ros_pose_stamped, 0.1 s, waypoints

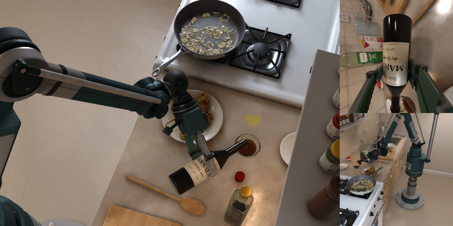R 759 -116 979, 0 -79 -61, -6 61 -79, 72. Camera 448 -535 2349, 18 43 -89, 90 -43 -2
pose: {position: {x: 0.7586, y: -0.1157, z: 0.9792}, orientation: {x: 0.026, y: -0.898, z: 0.440, w: 0.011}}
gripper: {position: 0.0722}

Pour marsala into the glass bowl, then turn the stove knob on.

pose: {position: {x: 0.7586, y: -0.1156, z: 0.9812}, orientation: {x: 0.029, y: -0.897, z: 0.440, w: 0.017}}
gripper: {position: 0.0626}
